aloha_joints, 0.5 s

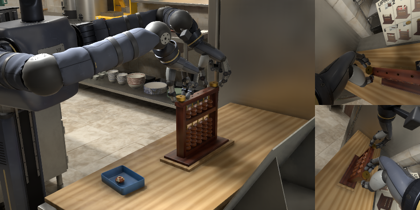R joints 95 21 -82 84 100 -64 -10, 551 43 233, 0 -1 -100, 29 96 -1, 35, tips 15 22 124, 24 72 125, 6 71 125, -10 40 65, -22 39 58. L joints 102 46 -91 104 63 -87 79, 591 219 232, 1 0 -100, -93 -36 0, 34, tips 15 -22 124, 24 -71 125, 6 -71 125, -10 -41 64, -22 -39 58. Torso joints 647. Base. Camera 1025 -986 614, -44 83 -34, 89 46 -3
[1.772, 0.802, -1.589, 1.815, 1.101, -1.527, 1.372, 0.35, 0.015, -0.022, 0.124, 0.024, -0.071, 0.125, 0.006, -0.071, 0.125, -0.010, -0.041, 0.064, -0.022, -0.039, 0.058, 1.654, 0.368, -1.439, 1.475, 1.738, -1.108, -0.171, 0.36, 0.015, 0.022, 0.124, 0.024, 0.072, 0.125, 0.006, 0.071, 0.125, -0.010, 0.040, 0.065, -0.022, 0.039, 0.058, 0.647, 0.000, 0.000, 0.000]

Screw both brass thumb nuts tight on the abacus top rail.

[1.885, 0.520, -1.782, 1.537, 1.303, -1.899, 2.113, 0.14, 0.015, -0.029, 0.124, 0.024, -0.060, 0.125, 0.006, -0.062, 0.125, -0.010, -0.041, 0.066, -0.021, -0.039, 0.059, 1.550, 0.107, -1.215, 0.956, 1.971, -1.645, -1.212, 0.07, 0.015, 0.030, 0.124, 0.023, 0.064, 0.125, 0.006, 0.065, 0.125, -0.010, 0.040, 0.066, -0.021, 0.039, 0.060, 0.647, 0.000, 0.000, 0.000]
